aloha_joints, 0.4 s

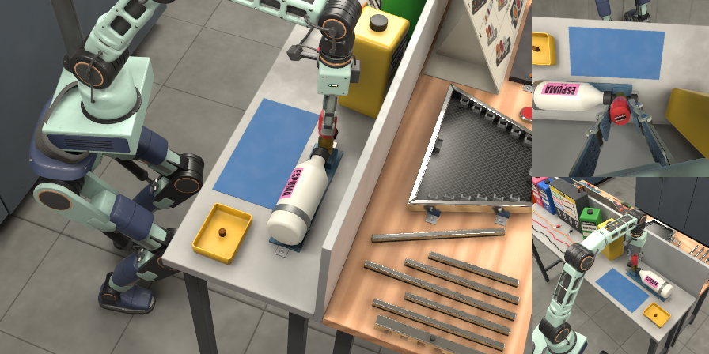R joints 15 30 -2 66 1 85 -17, 563 -158 147, -1 0 -100, 0 100 0, 36. Torso joints 242. Base. Camera 515 -1156 1278, -5 59 -80, 100 8 -1
[0.265, 0.519, -0.038, 1.157, 0.020, 1.480, -0.297, 0.26, 0.242, 0.000, 0.000, 0.000]

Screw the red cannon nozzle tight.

[0.155, 0.514, -0.205, 1.175, 0.085, 1.466, 0.541, 0.00, 0.242, 0.000, 0.000, 0.000]
